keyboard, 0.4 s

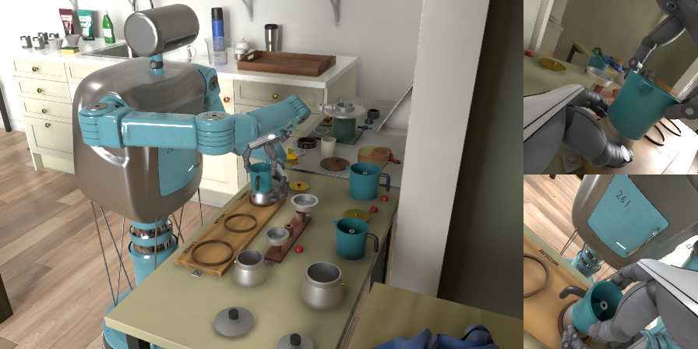R -14 615 1301, 1 100 0, -90 1 43, 62, tips 16 10 124, 24 87 126, 6 86 125. L -9 700 1306, -61 31 -73, -77 0 64, 56, tips 16 -11 125, 25 -79 126, 6 -84 125. Base. Camera 740, -1 44 90, 100 2 0

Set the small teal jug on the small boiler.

R> d2 f2 w3 x15 L> x15 thumb -1 0 -1
